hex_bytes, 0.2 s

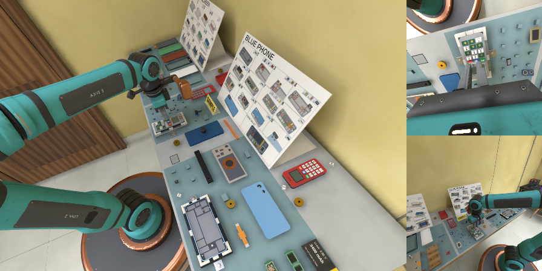R -245 572 581, 1 100 -1, -37 1 93, 12. Camera 646, -12 77 62, 99 15 0

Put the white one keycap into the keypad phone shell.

81786F8EE800800800EA2
